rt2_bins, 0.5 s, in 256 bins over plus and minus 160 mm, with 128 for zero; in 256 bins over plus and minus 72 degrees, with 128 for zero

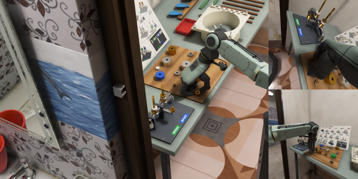R 295 360 1, 5 -13 -99, -34 93 -14, 15, tips 22 32 129, 23 80 130, 8 52 89, -13 48 80. Camera -1084 283 1347, 71 18 -68, 15 -98 -10

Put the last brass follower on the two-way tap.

0 129 127 129 128 128 128 242 128 132 128 128 121 128 128 128 128 128 128 128
